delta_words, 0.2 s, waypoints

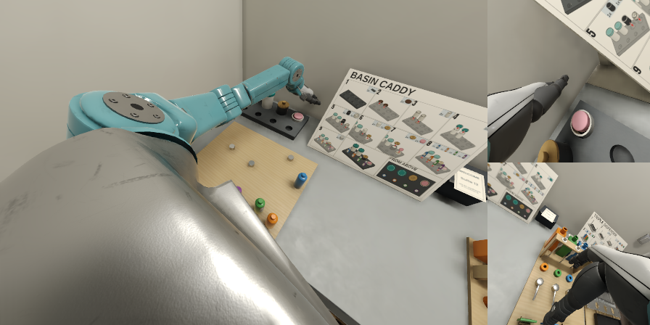R 536 336 -155, 1 100 0, 83 -1 56, 96, tips 15 -12 123, 21 106 124, 4 106 125. L 248 469 606, -1 100 0, -83 0 -56, 21, tips 59 -102 75, 26 -140 101, 5 -136 117. Base. Camera 537, 0 82 57, 100 0 0

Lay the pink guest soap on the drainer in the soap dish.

R right 1 tipaway 0 L right 3 up 2 away 2 cw 1 close 21t490528513i491569527m500573491 B500500500
